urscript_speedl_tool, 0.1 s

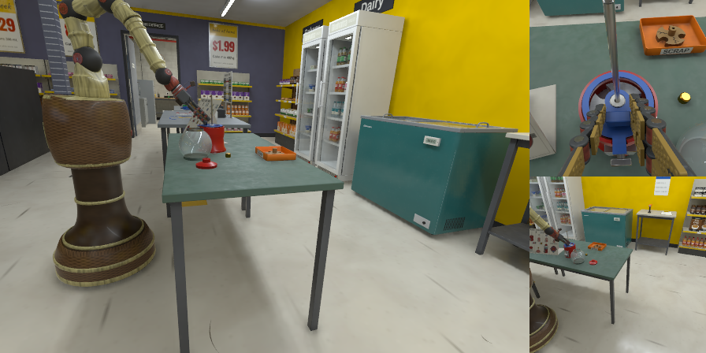R -315 137 1450, 65 73 21, 30 1 -95, 33. Base. Camera 1050, 1 29 96, 100 -4 0

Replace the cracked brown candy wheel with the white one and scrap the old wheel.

speedl(in_tool([-0.038, -0.007, 0.029, 0.00, 0.00, 0.00]), a=5)
rq_move(213)
set_base([0.000, 0.000, 0.00])
